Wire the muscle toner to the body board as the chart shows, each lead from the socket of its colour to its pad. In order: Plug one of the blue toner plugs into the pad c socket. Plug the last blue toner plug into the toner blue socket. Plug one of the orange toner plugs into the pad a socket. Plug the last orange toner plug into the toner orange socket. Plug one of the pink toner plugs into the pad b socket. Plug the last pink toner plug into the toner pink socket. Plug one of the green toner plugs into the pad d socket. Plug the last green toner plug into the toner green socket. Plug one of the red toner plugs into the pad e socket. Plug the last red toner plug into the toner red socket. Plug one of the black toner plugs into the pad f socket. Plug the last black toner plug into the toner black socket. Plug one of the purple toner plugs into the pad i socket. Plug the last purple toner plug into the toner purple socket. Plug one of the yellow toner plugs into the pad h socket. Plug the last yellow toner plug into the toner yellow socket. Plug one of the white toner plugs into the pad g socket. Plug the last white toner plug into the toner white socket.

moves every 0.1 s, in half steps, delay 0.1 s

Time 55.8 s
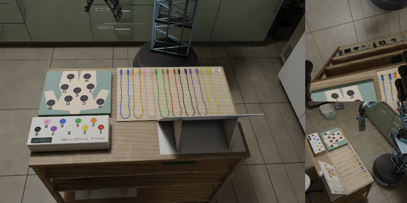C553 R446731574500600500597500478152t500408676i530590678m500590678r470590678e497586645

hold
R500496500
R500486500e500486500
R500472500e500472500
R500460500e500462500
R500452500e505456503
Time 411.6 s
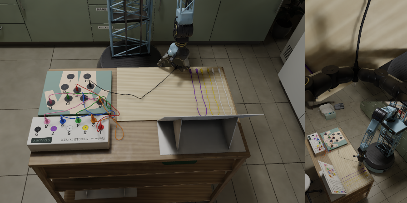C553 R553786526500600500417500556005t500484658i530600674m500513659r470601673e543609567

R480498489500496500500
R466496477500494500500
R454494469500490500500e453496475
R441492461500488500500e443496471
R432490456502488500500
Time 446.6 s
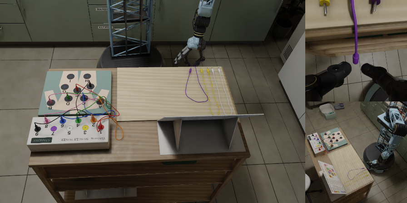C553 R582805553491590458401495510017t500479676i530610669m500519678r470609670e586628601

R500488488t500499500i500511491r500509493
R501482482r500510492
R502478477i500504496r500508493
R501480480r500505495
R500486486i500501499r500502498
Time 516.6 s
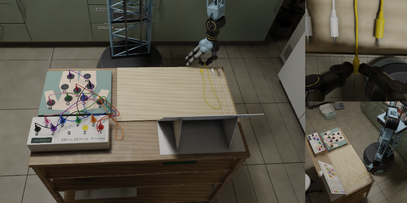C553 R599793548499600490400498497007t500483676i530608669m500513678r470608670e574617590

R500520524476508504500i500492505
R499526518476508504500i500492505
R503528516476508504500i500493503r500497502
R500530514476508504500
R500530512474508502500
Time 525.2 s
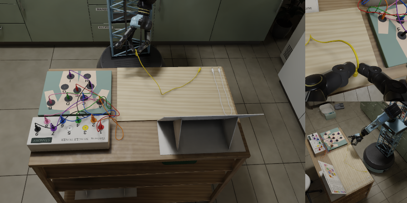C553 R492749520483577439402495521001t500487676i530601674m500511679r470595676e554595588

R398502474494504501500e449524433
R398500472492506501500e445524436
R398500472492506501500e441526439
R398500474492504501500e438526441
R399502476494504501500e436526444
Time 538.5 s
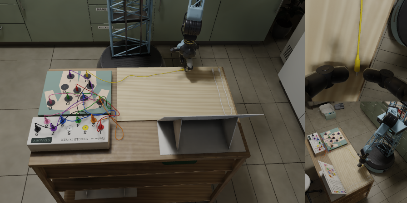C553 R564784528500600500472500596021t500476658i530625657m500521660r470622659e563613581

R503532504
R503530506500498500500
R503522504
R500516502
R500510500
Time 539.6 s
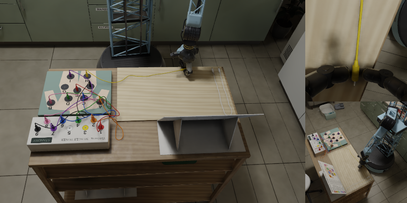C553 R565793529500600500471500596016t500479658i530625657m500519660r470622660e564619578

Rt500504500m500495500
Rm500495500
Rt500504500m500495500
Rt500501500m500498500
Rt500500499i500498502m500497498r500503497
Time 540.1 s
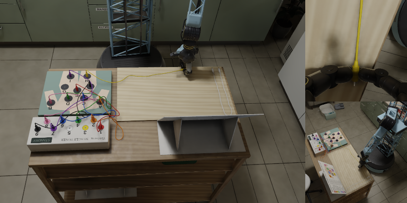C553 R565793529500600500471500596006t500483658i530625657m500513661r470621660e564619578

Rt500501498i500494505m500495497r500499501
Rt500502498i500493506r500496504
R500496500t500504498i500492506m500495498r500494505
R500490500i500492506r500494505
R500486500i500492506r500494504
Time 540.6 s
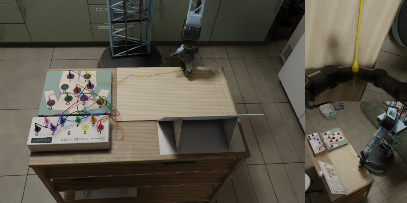C553 R565792529500600500471500596005t500483658i530617663m500512660r470616664e564618578

R500482500i500492505r500496503
R500480500i500492505r500497502
R500482500i500493504r500496502
R500486500i500493504r500498501
R500490500i500494503r500497501
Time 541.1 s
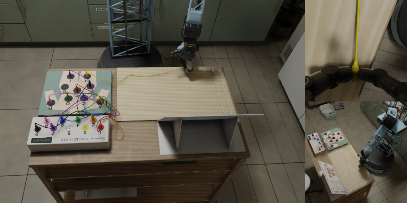C553 R565788529500600500471500596005t500483658i530607670m500512660r470610669e564615580

R498494500r500495503
hold
Ri500499501r500494503
R500500500
hold
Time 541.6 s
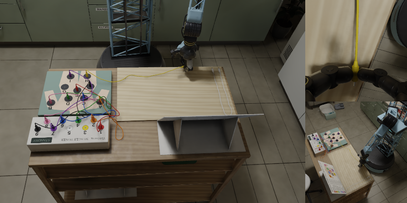C553 R565786529500600500471500596005t500483658i530601673m500512660r470602673e564614581

R492498501500496500500
R484494501500492500500
R472488501500486500500
R462486500500480500500
R447482500500474500500e445468471
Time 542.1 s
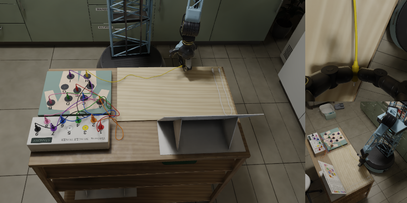C553 R560785529500600500463500593005t500483658i530600674m500512660r470601673e559611578

R437478500500468500500e434464468
R431474501502464498500e430464471
R430474503502464500500e431464475
R427476502500464500500e429466477
R426478504500464500500e430470479
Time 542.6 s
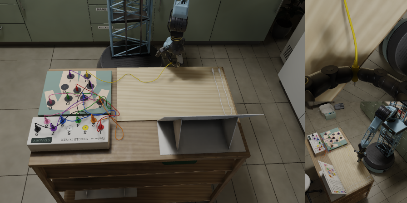C553 R543779530500600500435500576005t500483658i530600674m500512660r470601673e540601571

R422482507502464500500
R418488509502464500500
R413498514500466500500
R408504519500466500500
R403510524500466500500
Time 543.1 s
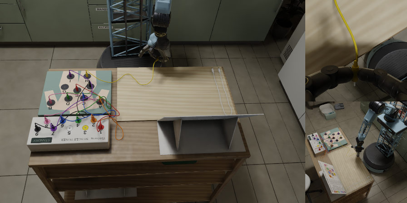C553 R522776532500600500415500553005t500483658i530600674m500512660r470601673e522596566

R399516527502466500500
R397520529502466500500
R397520527500466500500
R399520529500466500500
R403522528498468500500
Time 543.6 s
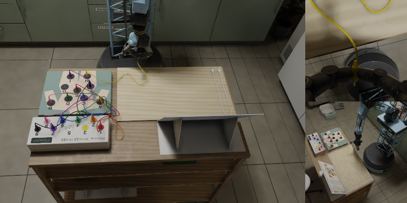C553 R492780540500600500402500518005t500483658i530600674m500512660r470601673e490597558

R417524524494474499500
R429528522488478500500
R448534515482484499500e429532485
R465538512476488500500e440544479
R481542505469494499500e447558474
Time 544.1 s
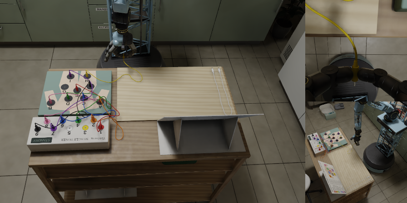C553 R474787545501600491400501497005t500483658i530600674m500512660r470601673e471603555

R492546503465500498500
R500550502461502496500
R502550500461500498500
R500554500465502498500
R500560500469502497500
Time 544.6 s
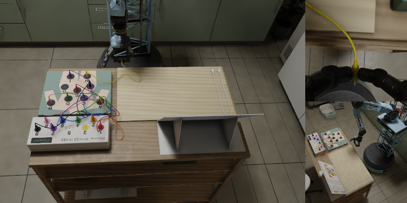C553 R472801545503591458400500493005t500483658i530600674m500512660r470601673e456630544

R500572500475500498500
R500584500482500499500
R500594498488500498500e489628484
R500602498492500499500e502624488
R500604498
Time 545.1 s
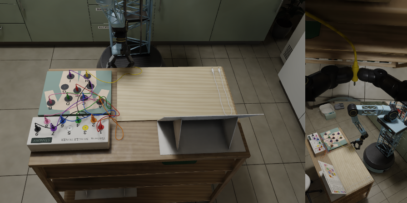C553 R472823544505582443400501493005t500483658i530600674m500512660r470601673e451664539

R502602498
R500594498
R499586496
R501574496e511570506
R501566496e515560506
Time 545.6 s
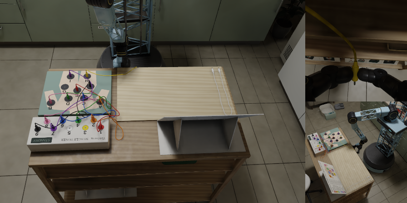C553 R472849543504582442400500493004t500483658i530600674m500511660r470601673e451688540

R499556496t500503499m500495497r500499500
R499550496
R501542496
R502534498
R500522498
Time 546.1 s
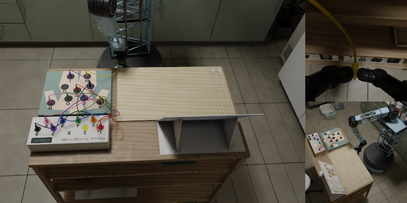C553 R472863542504582442400500493004t500483658i530600674m500511660r470599673e452700542

R500514498
hold
R500502500
hold
hold
Rt500501501i500501499m500498500r500501500
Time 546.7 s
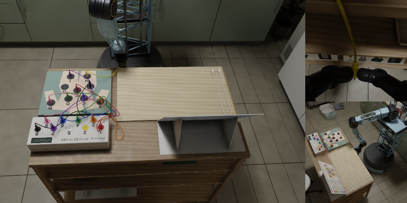C553 R472866541504582442400500493004t500483658i530600674m500511660r470600673e452702542

Rt500488511i500507496m500513512r500507497
Rt500459522i500516490m500543522r500513493
Rt500435519i500519488m500563519r500516490
Rt500437508i500516489m500561507r500516489
Rt500460499i500511491r500514489
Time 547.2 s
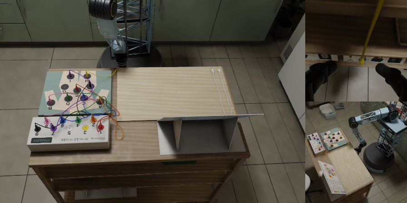C553 R472866541504582443400500493115t500430681i530619662m500568682r470616664e452702542

Rt500482496m500519496
Rt500493498m500511498
Rt500494498i500504496r500503497
Rt500493498
Rt500496499
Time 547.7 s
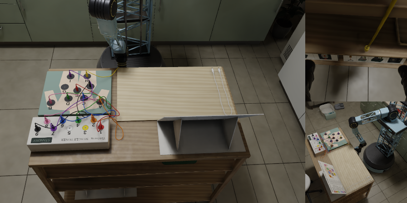C553 R472866541504582443400500493152t500409677i530622659m500591678r470622659e452702542

hold
hold
hold
hold
hold
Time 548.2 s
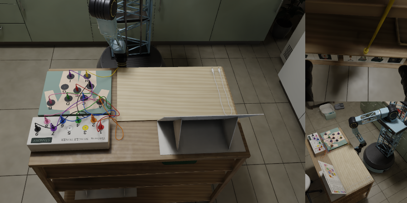C553 R472866541504582443400500493152t500407676i530622659m500591678r470622659e452702542

hold
hold
hold
hold
hold
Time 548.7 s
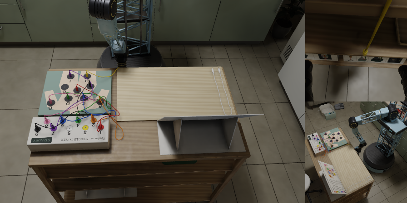C553 R472866541504582443400500493152t500407676i530622659m500591678r470622659e452702542

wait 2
Rt500501500i500503497m500499500r500502498
Rt500504500m500495500
Rt500508500m500492500
R498500500t500510499i500503497m500490499r500503497
Rt500510499m500490499
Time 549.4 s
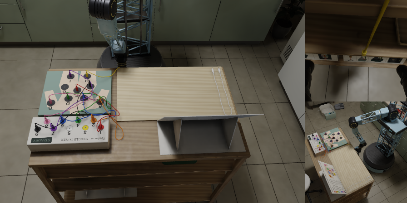C553 R472866541504582443400500493151t500411677i530621660m500586679r470621660e452702542

Rt500509499m500490499
Rt500507500m500490500
Rt500507500m500490500
Rt500507500m500489500
Rt500507499m500488500
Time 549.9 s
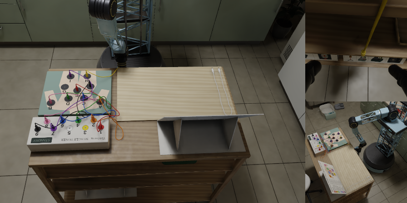C553 R472866541504582443400500493119t500425676i530621661m500568678r470621660e452702543

Rt500507499m500488500
Rt500507499m500488500
Rt500508500m500488500
Rt500509500m500488500
Rt500509500m500488500
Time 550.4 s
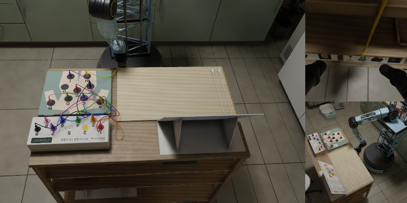C553 R472866541504582443400500493095t500434676i530621661m500552678r470621660e452702543

Rt500510500m500488500
Rt500510500m500488500
Rt500510500m500488500
Rt500510500m500488500
Rt500510500m500488500
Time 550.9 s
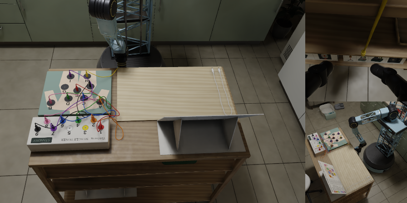C553 R472866541504582443400500493061t500449676i530621661m500533678r470621660e452702543

Rt500511500m500489500
Rt500512500m500495500
Rt500512500m500496500
Rt500512500
Rt500512500
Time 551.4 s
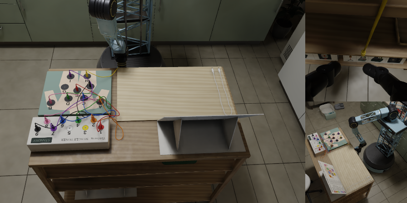C553 R472866541504582443400500493035t500464676i530621661m500522678r470621660e452702543

Rt500512500
Rt500503499i500503497m500493498r500503497
Rt500501500i500504496m500499500r500504496
Rt500502500m500501500
Rt500503499i500504496m500498499r500504496
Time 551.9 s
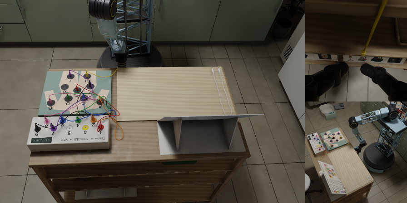C553 R472866541504582443400500493020t500473676i530620661m500517677r470620661e452702543

R498500500t500500501m500502500
R496502501t500502500i500505496
R494502501t500503499i500504496m500497499r500504496
R494500501t500507498i500501499m500490497r500501499
R494500501t500508497i500495504m500488496r500496503
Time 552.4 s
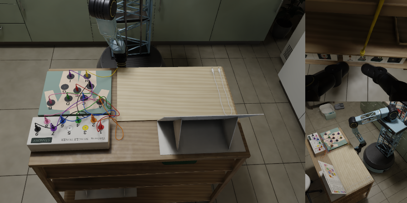C553 R471866541504582443400500493018t500476675i530621661m500518677r470619662e452702543

R494500501t500500501i500505495m500505502r500506495
R494500501i500509492m500509503
R494500501r500511491
R494502501r500505496
R496502501i500503497
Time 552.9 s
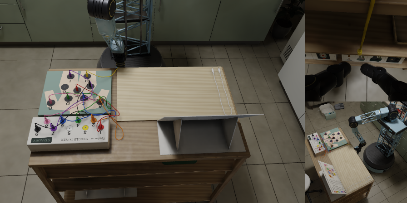C553 R469866542504582443400500493018t500478676i530623659m500520678r470624658e450702543

R496500501
R496500499
R496500499i500503497
R496502499498500500500
hold
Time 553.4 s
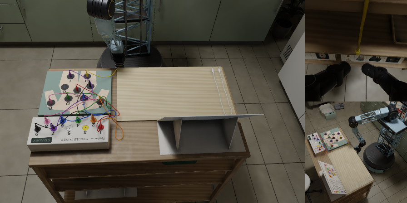C553 R468867541504582442400500493019t500478676i530622660m500520678r470625657e450702543

R498500498496500499500
R497500496
R497500496
R497500496498500500500
R497500496496500501500
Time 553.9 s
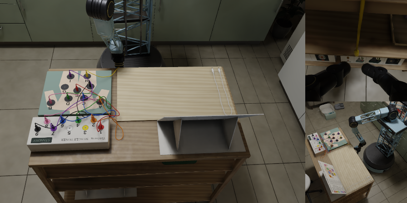C553 R467867541504580440400501493019t500478676i530622659m500520678r470625657e449703544

R497500496
R497500496498500500500
R497500496496500499500
R498500498
R498500498498500500500
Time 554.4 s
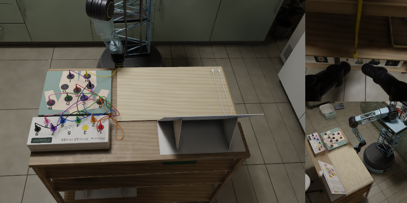C553 R467867540505579438400500493019t500478676i530622659m500520678r470625657e448705545

R498502498498500500500
R498502498496500501500
R498500498
R498500498498500498500
R497500496498500498500
